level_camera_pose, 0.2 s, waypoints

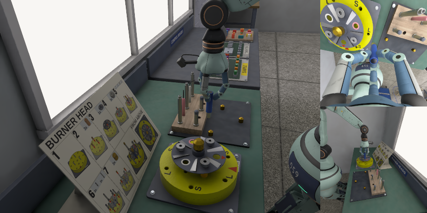R 139 374 681, 0 100 1, 55 -1 83, 14, tips 0 -15 146, 13 8 145, -13 8 146. Base. Camera 1448, -3 51 86, 100 5 0
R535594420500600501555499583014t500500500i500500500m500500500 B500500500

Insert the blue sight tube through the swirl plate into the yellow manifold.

R535594407500600501551499586000t500514493i484489490m517491490
